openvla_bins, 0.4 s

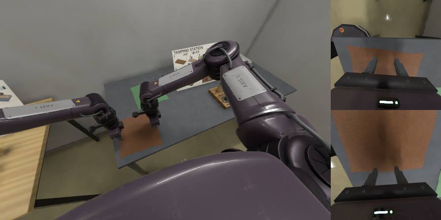R -71 90 695, 1 58 81, -34 -76 55, 48. L -268 145 654, 0 58 81, -34 -76 55, 48. Base. Camera 658, 0 -58 -81

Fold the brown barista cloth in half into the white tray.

128 136 140 128 128 128 111 127 136 140 128 128 128 112 128 128 128
